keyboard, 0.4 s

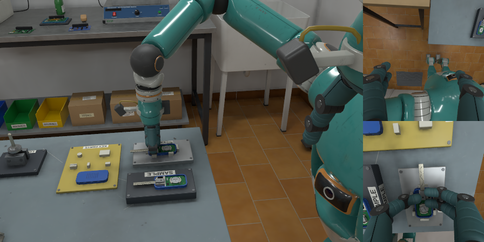R -79 484 655, 0 100 0, -10 0 100, 4, tips 0 -12 130, 12 9 131, -12 9 131. L 147 197 217, 0 100 0, -9 0 100, 126, tips 0 75 145, 12 -74 147, -12 -74 147. Base. Camera 507, -1 53 85, 100 2 0

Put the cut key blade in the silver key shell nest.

R> z6 thumb 0 -8 2 index 0 7 2 middle 0 7 2
